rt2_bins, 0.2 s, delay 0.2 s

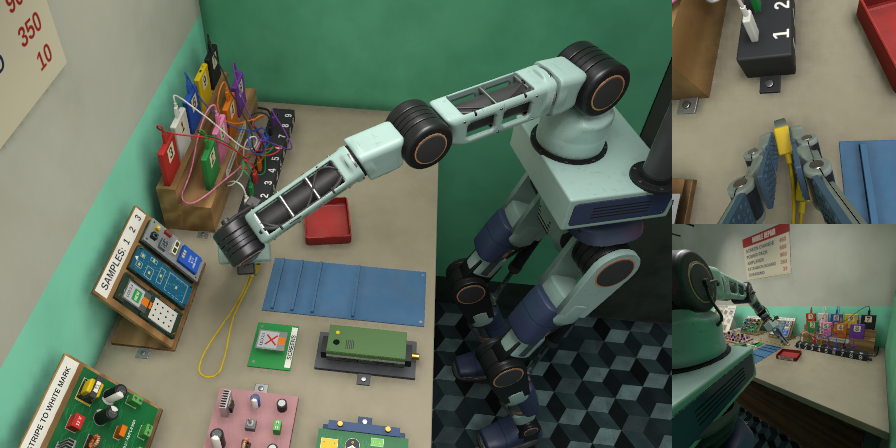R 686 0 24, -5 -62 -78, -100 8 0, 15. Base. Camera 676 949 1044, -13 -69 -71, -98 18 0

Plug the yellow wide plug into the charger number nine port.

0 128 128 137 128 128 128 255 128 128 128
